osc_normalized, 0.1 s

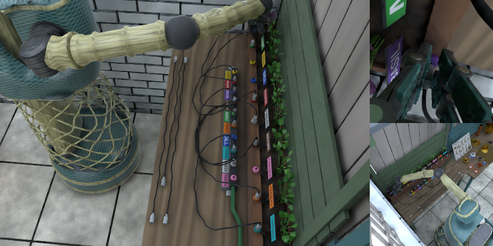R 895 228 140, 0 44 -90, -100 2 1, 13. Base. Camera 648 -1118 1246, -3 57 -82, 100 6 0

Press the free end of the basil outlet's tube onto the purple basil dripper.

[0.000, 0.000, -0.033, -0.015, -0.001, 0.001, 1.00, 0.000, 0.000, 0.000]
